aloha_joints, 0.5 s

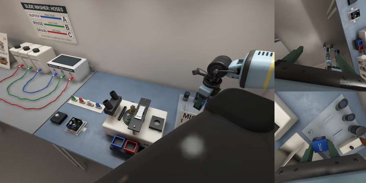R joints 78 99 -85 114 -94 72 4, 288 -533 174, 1 0 -100, 21 -98 0, 43. L joints 113 68 -76 121 108 -109 56, 348 326 406, 0 0 -100, 0 -100 0, 110. Torso joints 503. Base. Head -32 44. Camera 102 -44 652, 61 -38 -69, -53 -85 0
[1.974, 1.186, -1.322, 2.103, 1.878, -1.901, 0.977, 1.00, 1.358, 1.726, -1.478, 1.991, -1.641, 1.258, 0.072, 0.39, 0.503, 0.000, 0.000, 0.000, -0.559, 0.768]

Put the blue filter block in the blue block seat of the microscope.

[1.972, 1.187, -1.323, 2.103, 1.877, -1.900, 0.975, 1.00, 1.374, 1.482, -1.366, 2.138, -1.696, 1.431, -0.115, 0.31, 0.503, 0.000, 0.000, 0.000, -0.561, 0.770]
